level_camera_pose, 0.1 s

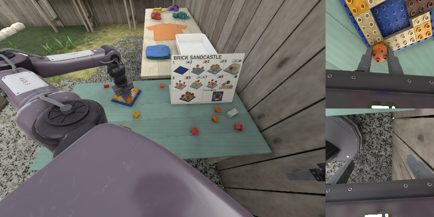R 438 374 22, 0 100 0, 100 0 10, 110. L -230 545 458, 0 100 0, 75 0 66, 30. Base. Head 39 55. Camera 597, 0 82 57, 100 0 0
R610593255500600500600500510110 L443636365500600500575500566030 B500500500 E500500

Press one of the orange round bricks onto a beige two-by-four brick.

L443638365500600500575500566000 E499500
